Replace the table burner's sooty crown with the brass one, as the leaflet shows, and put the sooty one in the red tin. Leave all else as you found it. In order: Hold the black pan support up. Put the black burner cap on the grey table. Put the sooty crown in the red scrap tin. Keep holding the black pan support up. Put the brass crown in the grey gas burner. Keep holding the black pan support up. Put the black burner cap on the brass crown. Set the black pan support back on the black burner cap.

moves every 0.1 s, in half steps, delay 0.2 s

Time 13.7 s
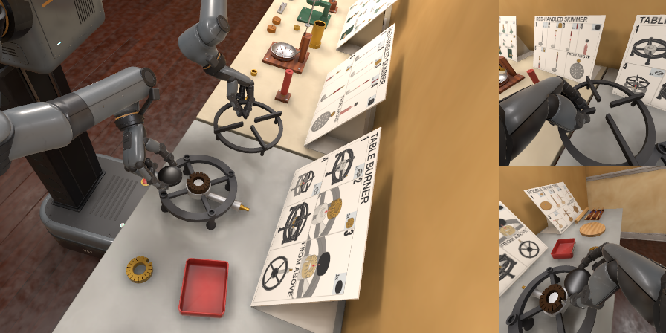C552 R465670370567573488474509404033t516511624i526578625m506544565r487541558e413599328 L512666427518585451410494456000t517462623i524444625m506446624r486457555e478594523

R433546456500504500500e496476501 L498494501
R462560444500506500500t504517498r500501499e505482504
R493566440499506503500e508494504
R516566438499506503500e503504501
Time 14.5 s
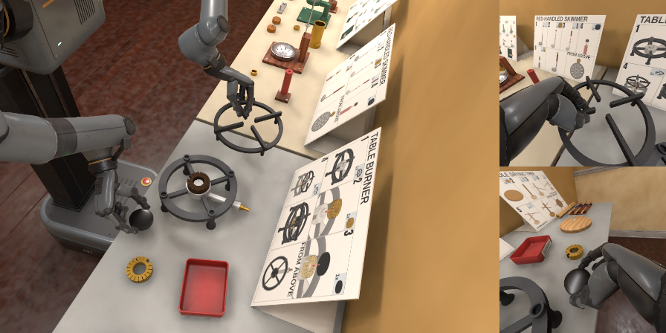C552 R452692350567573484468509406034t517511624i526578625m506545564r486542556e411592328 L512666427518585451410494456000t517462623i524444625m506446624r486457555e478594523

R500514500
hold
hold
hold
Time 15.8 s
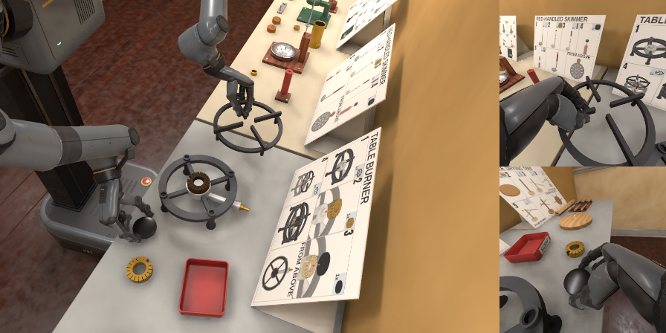C552 R453696348566573484467509406037t517509624i527580625m506545564r486542556e412595328 L512666427518585451410494456000t517462623i524444625m506446625r486457555e478594523

R491462508t500494500m500500506r500498506
R482448527500496500500t500497500m500500506r500498508
R474438544499494498500m500500506
R488432554499494498500m500499505r500500504
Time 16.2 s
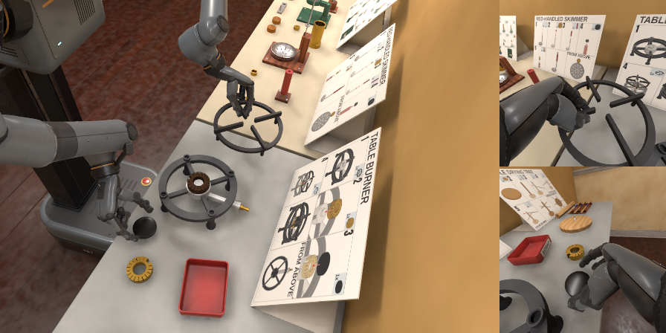C552 R452692349566573484467509406045t517504624i527587625m506544567r487541560e411592327 L512666427518585451410494456000t517462623i524444625m506446625r486457555e478594523

R511434555499494498500m500499504
R539442553501494497500
R560450549502494499500m500500501r500500501
R572460545500494500500
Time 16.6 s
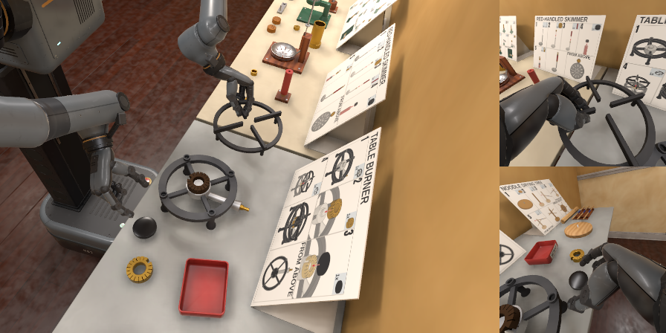C552 R451678360567573487472509404046t517503624i527589625m506544574r487540566e411587328 L512666427518585451410494456000t517462623i524444625m506446625r486457555e478594523

R577470542499494498500e549490529
R577480542501494497500e550496534
R574488541501494497500e547502533
R559498537e542506529
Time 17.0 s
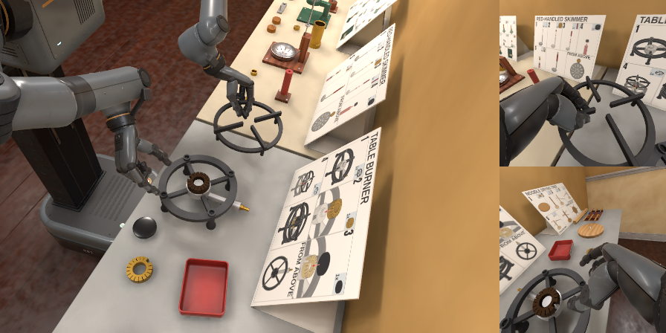C552 R466669369568572489476509403046t517504624i527589625m506544575r487540567e420584333 L512666427518585451410494456000t517462623i524444625m506446625r486457555e478594523

R540502531500496500500
R519502516
hold
hold
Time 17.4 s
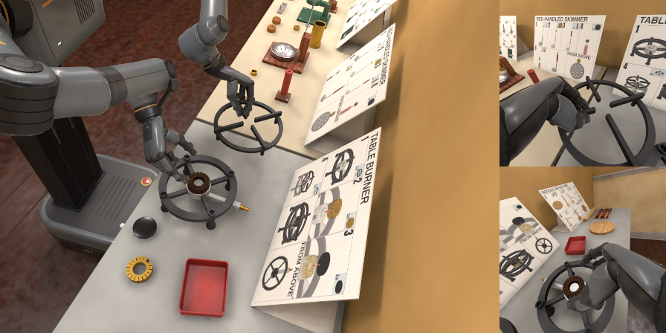C552 R480668377569572491479509403046t517504624i527589625m506544575r487540567e429585339 L512666427518585451410494456000t517462623i524444625m506446625r486457555e478594523

hold
hold
hold
R509514492
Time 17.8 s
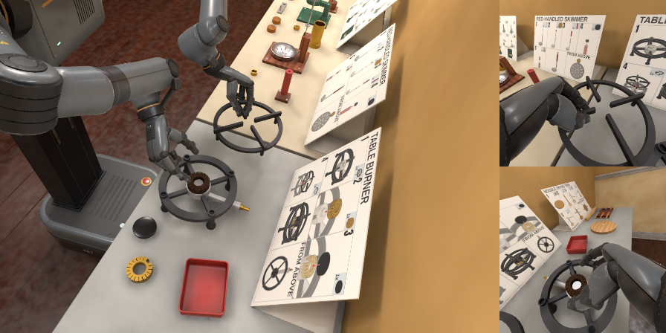C552 R480668378569572492479509403046t517504624i527589625m506544575r487540567e430585340 L512666427518585451410494456000t517462623i524444625m506446625r486457555e478594523

R518530483501500497500
R518542483
R514548485
R507542493
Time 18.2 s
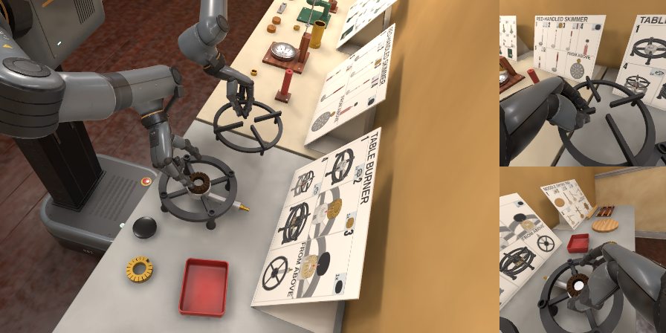C552 R483672376570571492479510403046t517504624i527589625m506544575r487540567e430587340 L512666427518585451410494456000t517462623i524444625m506446625r486457555e478594523

R500528500
R497514502 Li498522489m500511494
R497504499
hold
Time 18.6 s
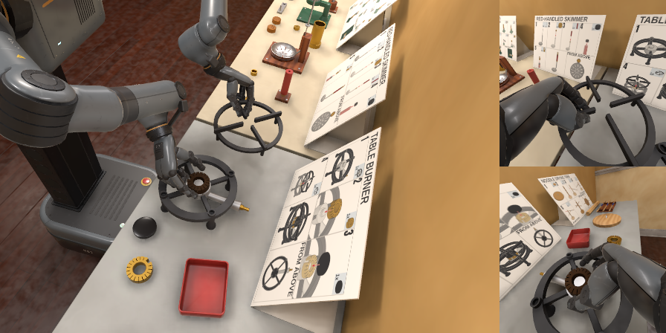C552 R485681374570571492479510403046t517504624i527589625m506544575r487540567e432592341 L512666427518585451410494456000t517462623i524444625m506446625r486457555e478594523

hold
hold
Rt500504500i500496500
hold
Rt500504500i500496500
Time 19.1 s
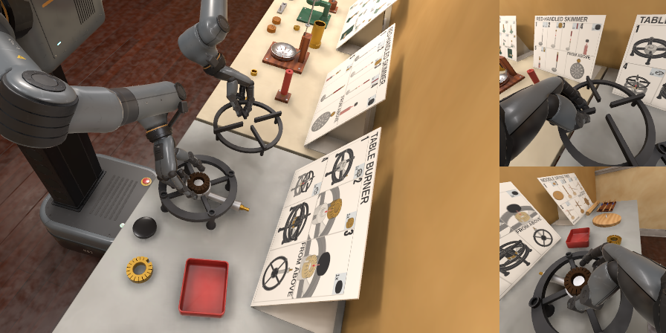C552 R485681374570571492479510403046t517504624i527589625m506544575r487540567e432593341 L512666427518585451410494456000t517462623i524445625m506446625r486457555e478594523

Rt500503500i500496500
Rt500503500i500496500
Rt500503500i500496500
Rt500503500i500495500
hold
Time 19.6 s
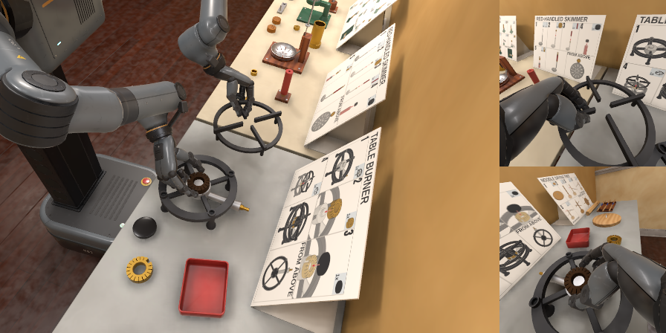C552 R485681374570571492479510403038t517509624i527583625m506544575r487540567e432592341 L512666427518585451410494456000t517462623i524445625m506446625r486457555e478594523

hold
Rt500510500i499489499m500500498r500500498
Rt501518498i499481497m500500497r500500497
Rt501520498i498480496
R498492501t501522497i498478495m500500497r500500497
R498480501t502522497m500500497r500500497
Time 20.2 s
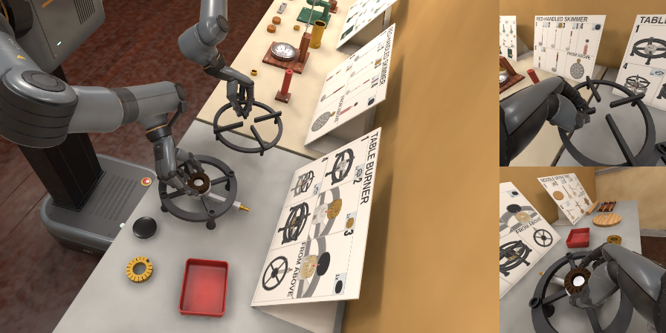C552 R485681374570571492479510403033t516511624i526579625m506544572r487540564e432592341 L512666427518585451410494456000t517462623i524445625m506446625r486457555e478594523

R500466490499504503500m500500497
R503456469503508508500t505522497m500500497r500500497
R508458444505514511500
R513470421506518515500m500500497r500501497
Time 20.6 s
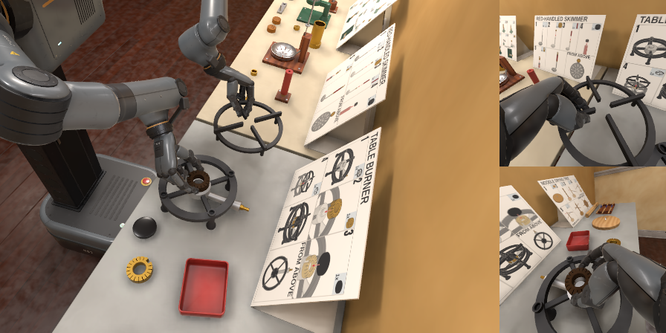C552 R485676372568573491477509403033t514511624i526578625m506544569r487540561e430590340 L512666427518585451410494456000t517462623i524445625m506446625r486457555e478594523

R516482407505520518500
R517490404507520517500t505522497m500500497r500501498
R517496404507520517500
R515500402506520520500
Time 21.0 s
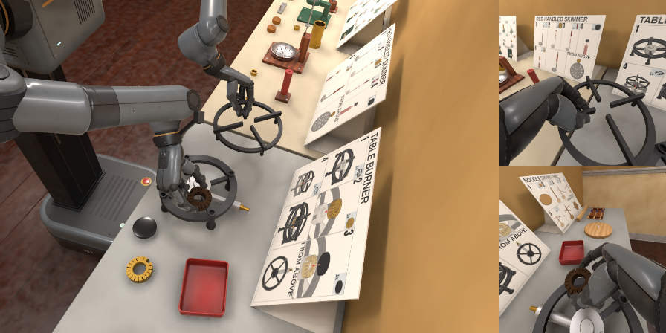C552 R488671354557581486463510408033t515511624i526578625m506544566r487541558e421584333 L512666427518585451410494456000t517462623i524445625m506446625r486457555e478594523

R515504402506520520500m500501499r500501499
R515510405507520517500
R516516407507520517500
R517522408505520518500
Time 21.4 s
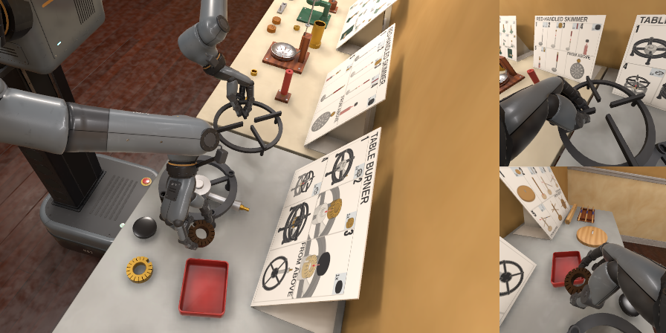C552 R491673332542589483448508415033t516511624i526578625m506544564r487542557e416583331 L512666427518585451410494456000t517462623i524445625m506446625r486457555e478594523

R513524421505518514500
R509522438502514511500
R504514463502508506500
R501504487
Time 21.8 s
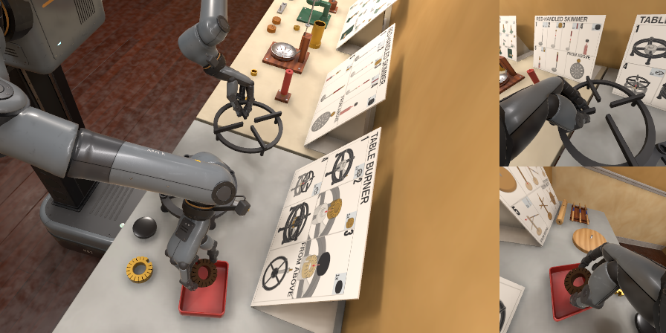C552 R493678313528594482435505424034t516511624i526578625m506545563r486542556e420589332 L512666427518585451410494456000t517462623i524445625m506446625r486457555e478594523

R499496498500500500500
hold
hold
Rt505523497
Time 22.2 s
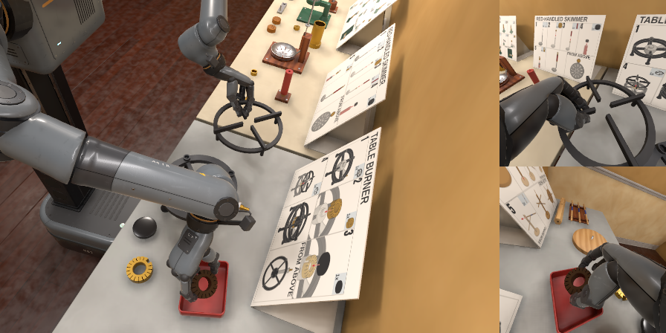C552 R494680309525595482433504426034t516511624i526578625m506545563r486542556e422592333 L512666427518585451410494456000t517462623i524445625m506446625r486457555e478594523

hold
hold
hold
hold
R498496501
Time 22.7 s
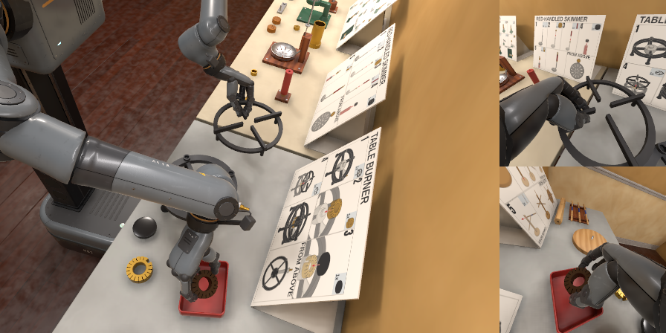C552 R494680310525595482433504426034t517511624i526578625m506545563r486542556e422591333 L512666427518585451410494456000t517462623i524445625m506446625r486457555e478594523

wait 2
R497512507
R498528511497502499500e520512511
R498544508 Lt508467482m500510495
R501546504
R498538501
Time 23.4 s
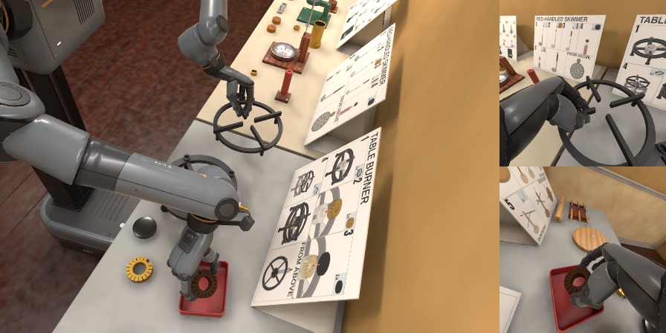C552 R494683311525595481433503426034t517511624i526578625m506545563r486542556e424593334 L512666427518585451410494456000t517462623i524445625m506446625r486457555e478594523

R497522499
R496516501
R497512502
R498508501
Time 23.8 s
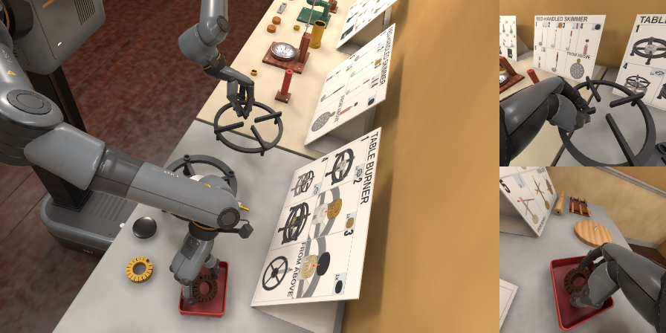C552 R494692311525595481433503426034t517511624i526578625m506545563r486542556e426598336 L512666427518585451410494456000t517462623i524444625m506446625r486457556e478594523

hold
R500500500
hold
hold
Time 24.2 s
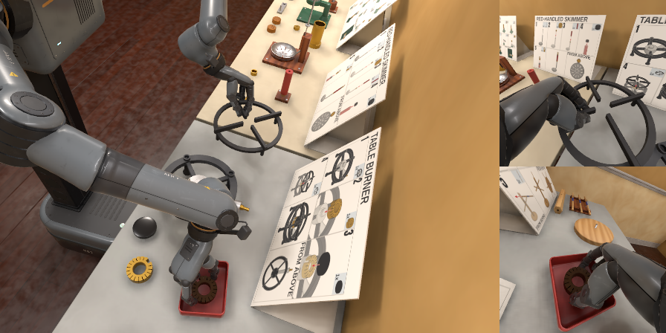C552 R494694311525595481433503426034t517511624i526578625m506545563r486542556e426599337 L512666427518585451410494456000t517462623i524444625m506446625r486457556e478594523

Rt501512499i499489499
Rt499500500i500499500
Rt500499500i500501500
R500496500t500498500i500501500
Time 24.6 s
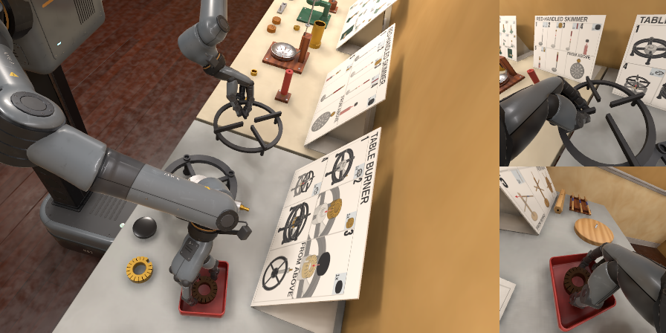C552 R494694311525595481433503426034t517511624i526579625m506545563r486542556e427599337 L512666427518585451410494456000t517462623i524444625m506446625r486457556e478594523

R498494501t501498500i500502500
R498492501t501498500i500502500
R497476499t500493500i501509500m500499504r500499504
R496458501500502500500t500495500i501508500m500499507r500498506
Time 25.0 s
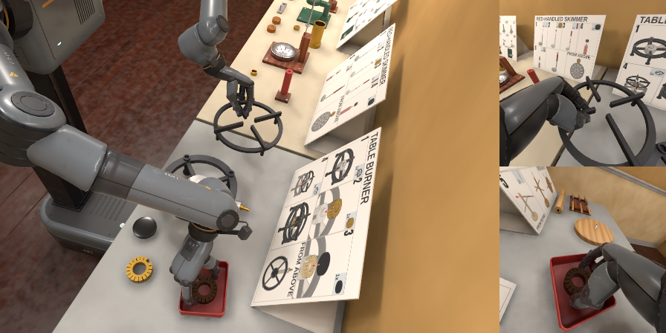C552 R494694311525595481433503426038t517509624i527581625m506545563r486542556e427599337 L512666427518585451410494456000t517462623i524444625m506446625r486457556e478594523

R484450509498510497500m500498507r500498507
R470450516494518495500i500501500m500500506r500499506
R454464524491524494500m500501505r500500504 Lt506467483
R441480531491530494500
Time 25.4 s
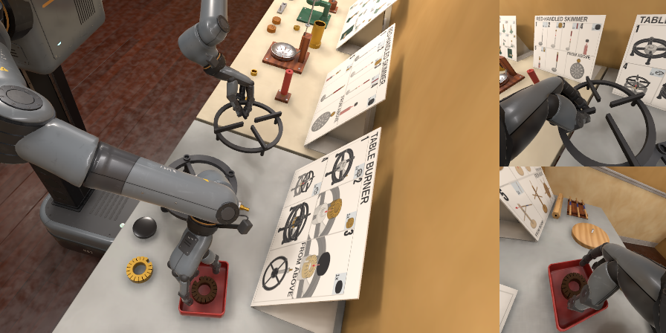C552 R493686312526595480430503428046t517503624i527589625m506543570r487540562e424594335 L512666427518585451410494456000t517462623i524444625m506446625r486457556e478594523

R435490532490532492500r500500501
R435494532490530492500m500500501r500500501
R433500534490530492500
R435504532490530492500
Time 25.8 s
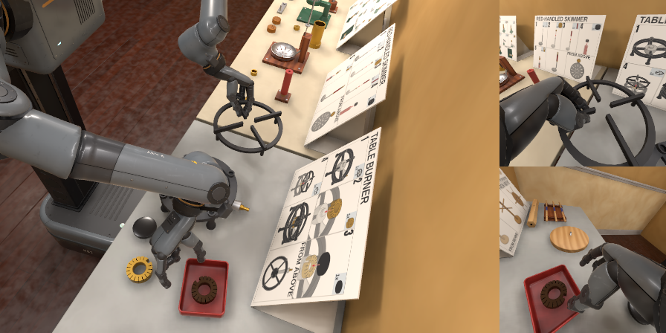C552 R481681318526591468417503444047t517503624i527589625m506544574r487540566e419590332 L512666427518585451410494456000t517462623i524445625m506446625r486457555e478594523

R437508531491530494500
R441508531491530494500
R452510526492524496500
R464508518495516496500
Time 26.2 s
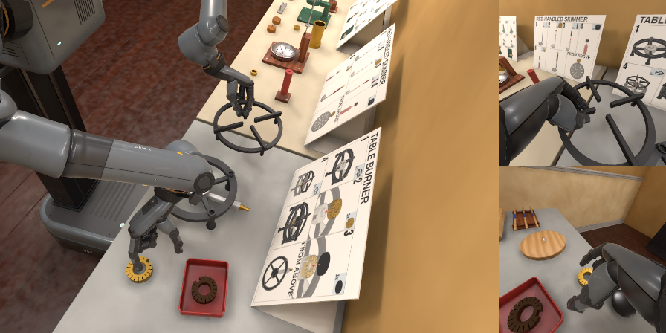C552 R467681324523587456407505463047t517503624i527589625m506544575r487540567e416590330 L512666427518585451410494456000t517462623i524445625m506446625r486457555e478594523

R480504509496510498500
R492502503
R498500501501500502500
hold
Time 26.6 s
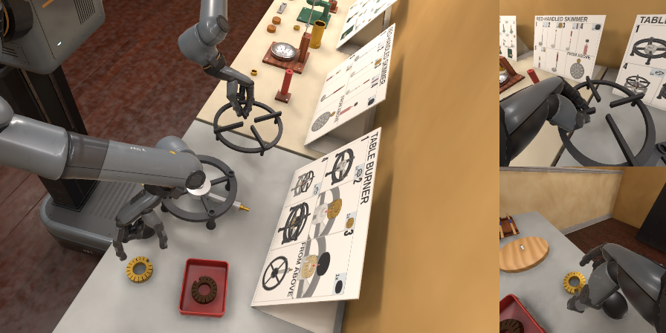C552 R460683328519584449403507476047t517503624i527589625m506544575r487540567e415591329 L512666427518585451410494456000t517462623i524445625m506446625r486457555e478594523

hold
hold
R492514488493500497500
R487530477489500495500
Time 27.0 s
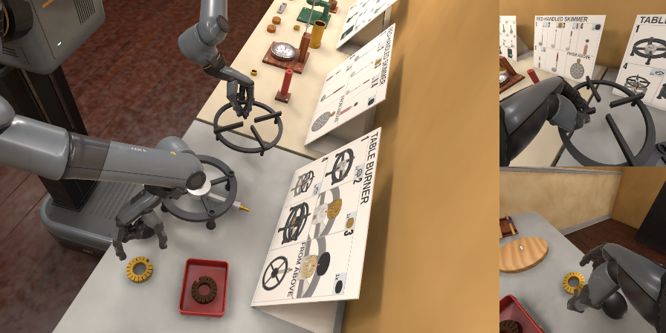C552 R460683328519584449403507476047t517503624i527589625m506544575r487540567e415591329 L512666427518585451410494456000t517462623i524445625m506446625r486457555e478594523

R486546476489500495500
R489552481491500494500
R493544490e516518509
R496530498497500499500e512512507
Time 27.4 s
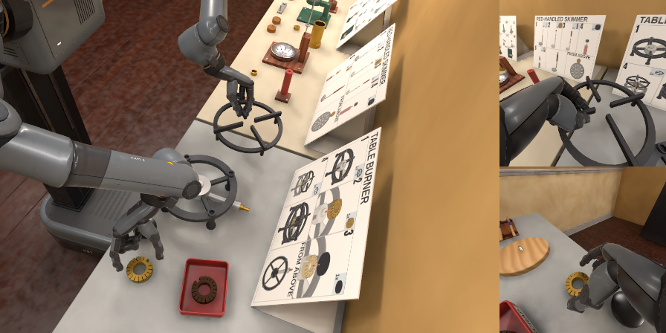C552 R457690324521580443403508475047t517503624i527589625m506544575r487540567e415595329 L512666427518585451410494456000t517462623i524445625m506446625r486457555e478594523

R498514501
hold
hold
hold
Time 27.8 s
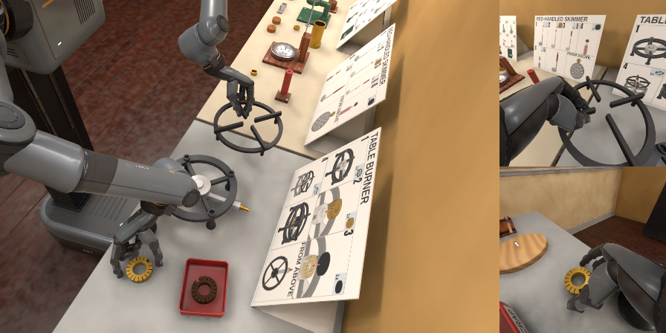C552 R457696323521578442403508475047t517503624i527589625m506544575r487540567e418598331 L512666427518585451410494456000t517462623i524445625m506446625r486457555e478594523

hold
Rt500503500i500496500
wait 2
Rt500503500i500496500
Ri500496500
Ri500496500
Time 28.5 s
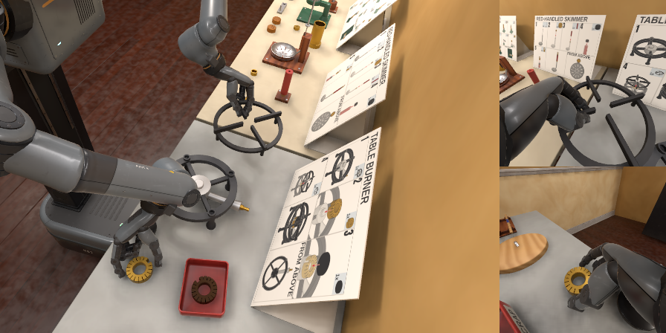C552 R457696323521578442403508475043t517505624i527585625m506544575r487540567e418598331 L512666427518585451410494456000t517462623i524445625m506446625r486457555e478594523

Rt500502500i500496500
Ri500496500
Rt499502500i500501500
Rt499502500
Rt499503500
Rt500503500
Rt500503500
Ri500496500
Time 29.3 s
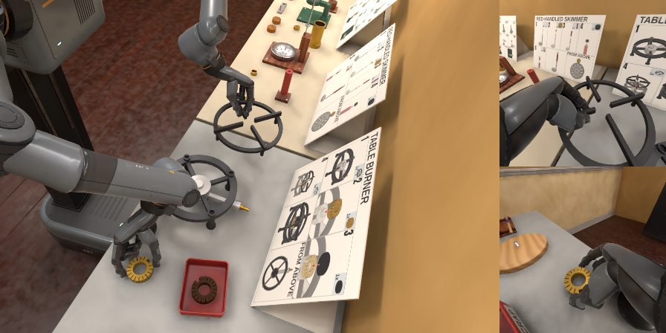C552 R457696323522578442403508475036t517511624i527582625m506544575r487540567e418598331 L512666427518585451410494456000t517462623i524445625m506446625r486457555e478594523

Rt501510499i499488498m500500497r500500498
Rt501518498i498481497r500500497
R497488499t501520497i498481496m500500497
R498472501t502523496i499479496m500500497r500500497
R499460503500492500500m500500497r500500497
R499456506500480500500m500500497
R500458510500470500500t505521497i498478496m500500497r500500497
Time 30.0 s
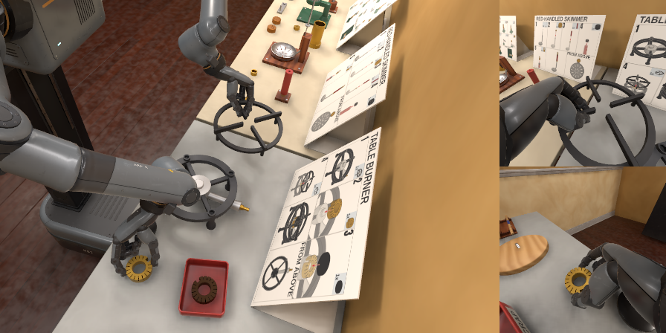C552 R457694323521579442403508475032t514513623i526579625m506544571r487540563e417597330 L512666427518585451410494456000t517462623i524445625m506446625r486457555e478594523

R504462517500466500500
R507464522500464500500m500500497r500501497
R510466525499464498500
R511470526499466498500m500500497r500501498
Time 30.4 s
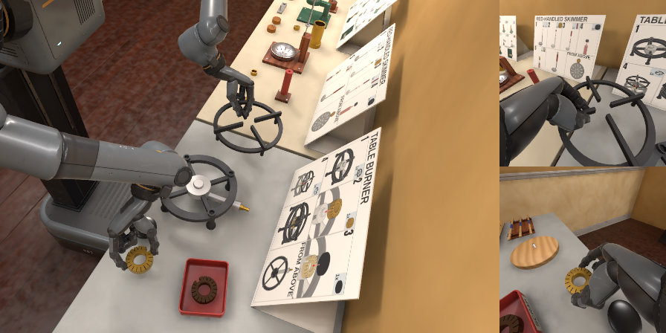C552 R458685325533579448411508456032t515513623i526579625m506544568r487541560e412590328 L512666427518585451410494456000t517462623i524445625m506446625r486457555e478594523

R512474528500466500500
R513476530500464500500
R514476531500464500500t505522497m500501499r500501499
R514478531500464500500
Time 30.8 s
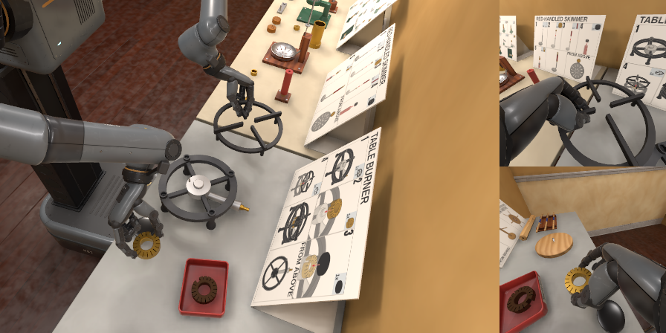C552 R462679331546579459426508434032t515513623i526579625m506544564r487542557e408585327 L512666427518585451410494456000t517462623i524445625m506446625r486457555e478594523

R514480531499464498500e490480500
R514482531499464498500
R515482533500466500500
R515484533500466500500
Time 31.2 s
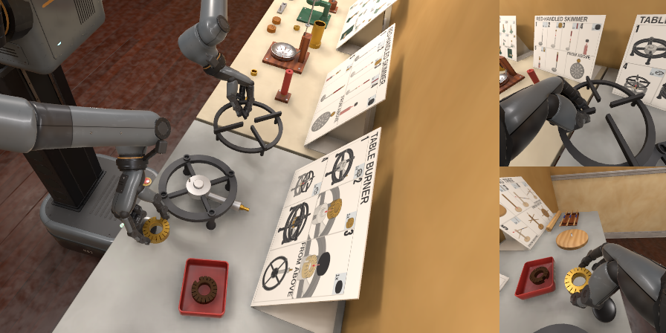C552 R466674338556579473447508415033t515513623i526579625m506545563r486543556e406581327 L512666427518585451410494456000t517462623i524445625m506446625r486457555e478594523

R518484534500464500500
R518486534502464499500
R517486535501464497500
R515486533499464498500
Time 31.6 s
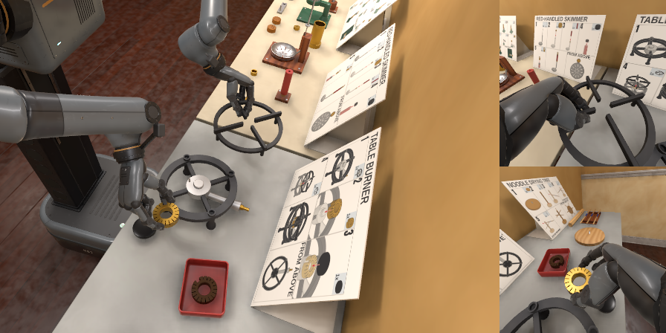C552 R470671346560579489472508404033t516513623i526579625m506545563r486543556e403578326 L512666427518585451410494456000t517462623i524445625m506446625r486457555e478594523

R518488534500464500500
R519490535502464499500
R518490534502464499500e486488500
R518492534500464500500 Li498523488m500509495
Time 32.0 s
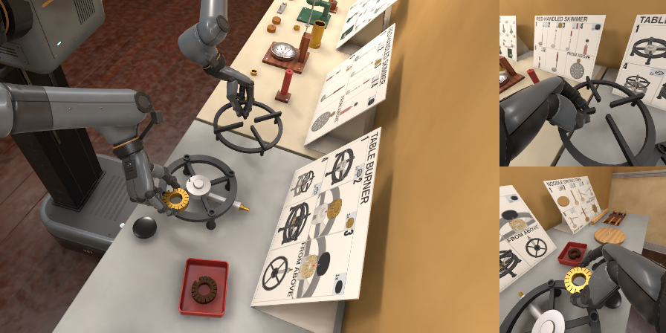C552 R475669354561579506499508400033t516513623i526579625m506545563r486543556e400576326 L512666427518585451410494456000t517462623i524445625m506446625r486457555e478594523

R519494535500464500500
R519496535502464499500
R518498534502464499500
R518502534499464498500
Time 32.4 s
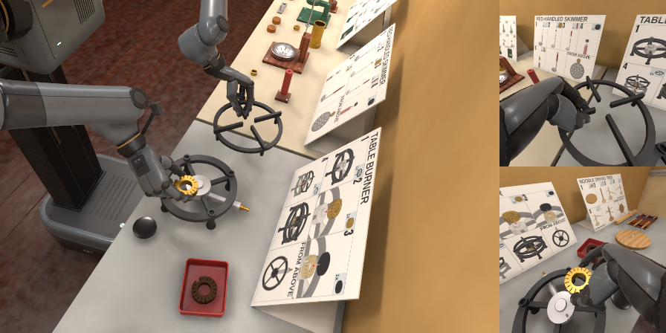C552 R479668362557579522526508404033t516513623i526579625m506545563r486543556e398575326 L512666427518585451410494456000t517462623i524445625m506446625r486457555e478594523

R520506532499464498500
R514512524502470499500
R507518514502478499500t506522497
R503516505500486500500
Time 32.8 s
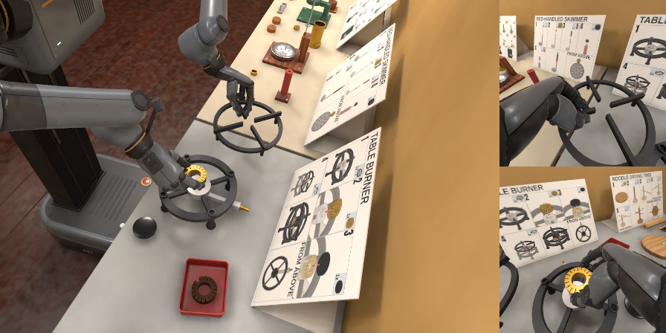C552 R484669370549579537551508415033t516513623i526579625m506545563r486543556e398575326 L512666427518585451410494456000t517462623i524445625m506446625r486457555e478594523

R499506503
hold
hold
hold
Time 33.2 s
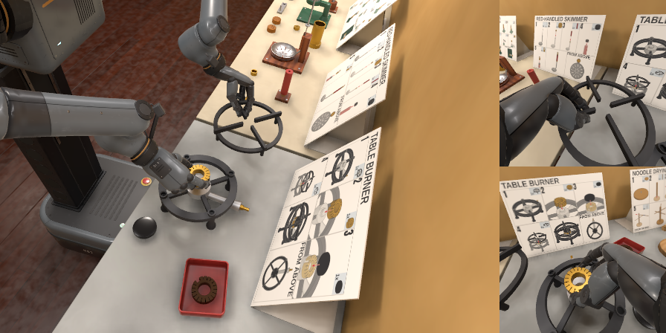C552 R485672372544579543561508421033t517512624i526579625m506545563r486543556e399576326 L512666427518585451410494456000t517462623i524445625m506446625r486457555e478594523

hold
R499508498502498499500t503522497
R502518499e514506503
R502520499501498497500e517508503
R500516500
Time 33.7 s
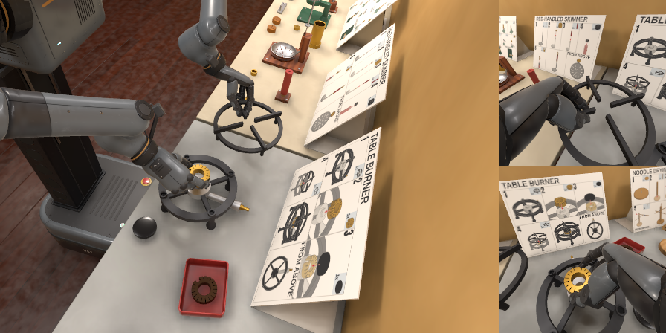C552 R485673372544578543561508422033t517512624i526579625m506545563r486543556e399576326 L512666427518585451410494456000t517462623i524445625m506446625r486457555e478594523

R497514499500500500500
R497510499
R497508499
R497508499
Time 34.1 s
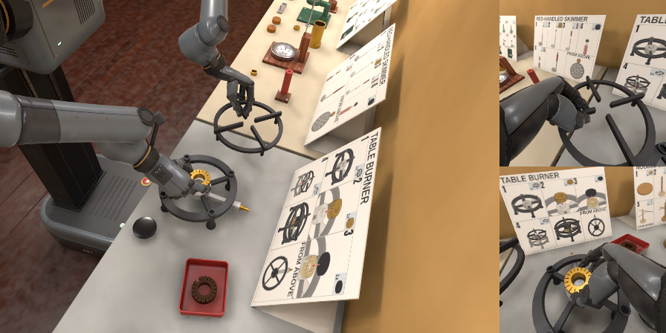C552 R486678372545578544562508422033t517512624i526579625m506545563r486543556e402578326 L512666427518585451410494456000t517462623i524445625m506446625r486457555e478594523

R498510501
R499508498e498516497
R499502498e492514496
hold
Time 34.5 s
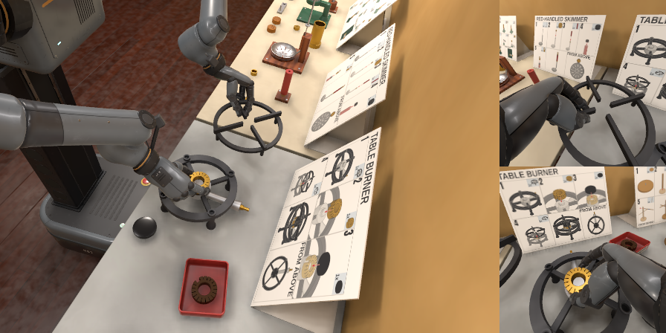C552 R485680372544578544562508422033t517512624i526579625m506545563r486543556e404580326 L512666427518585451410494456000t517462623i524445625m506446625r486457555e478594523

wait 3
R498500501t501512499i499490499
Rt499500500i500499500
R498498501t500499500i500501500
Rt500498500i500501500
R498496501i500502500
